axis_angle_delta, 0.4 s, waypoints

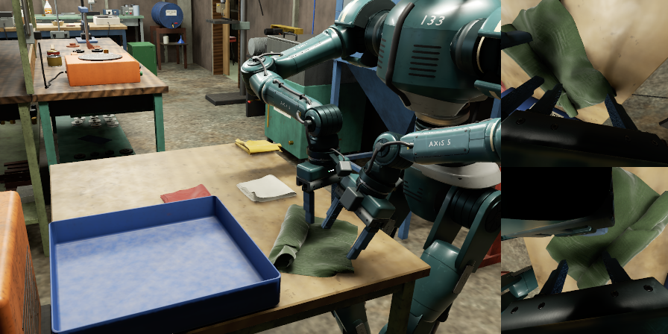R 339 38 58, -5 4 -100, 99 11 -5, 64. L 366 136 53, 30 -24 -92, 1 97 -25, 80. Base. Camera 891 757 518, -43 -83 -37, -89 45 2

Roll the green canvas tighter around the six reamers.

right position: 1.4 1.2 -0.2; rotation: 0.13 0.00 0.99 16.5
left position: -1.2 -1.0 -0.6; rotation: 0.09 -0.60 -0.79 18.0
base: 0.0 0.0 0.0
